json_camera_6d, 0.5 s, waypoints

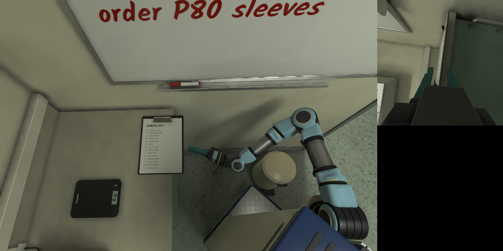R 10 120 1103, -95 -28 17, 6 36 93, 34. Camera 1067, -2 -40 -92
{"arm": {"position": [0.010, 0.120, 1.103], "rotation": [0.320, -0.890, 0.324, 0.059, 0.360, 0.931], "gripper": 0.034}}

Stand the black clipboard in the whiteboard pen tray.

{"arm": {"position": [-0.050, 0.101, 1.119], "rotation": [0.352, -0.862, 0.365, 0.026, 0.398, 0.917], "gripper": 0.024}}
